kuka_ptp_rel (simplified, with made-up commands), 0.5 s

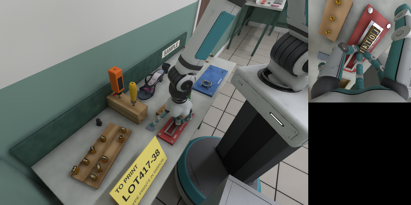R joints 6 28 133 -13 27 -103, 398 -59 839, -12 -9 -99, -33 94 -5, 11, tips 0 -16 146, 104 -34 136, 11 15 147, -3 4 145, -108 -36 133. Torso joints 694. Base. Camera 619 338 1379, -19 -68 -71, -97 23 4

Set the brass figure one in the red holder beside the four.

GRIP(15.8)
SET_thumb({thumb_x 0.0, thumb_y -5.5, thumb_z 1.4})
SET_middle({middle_x 2.4, middle_y 4.4, middle_z 0.6})
SET_ring({ring_x -2.4, ring_y 2.3, ring_z 0.3})
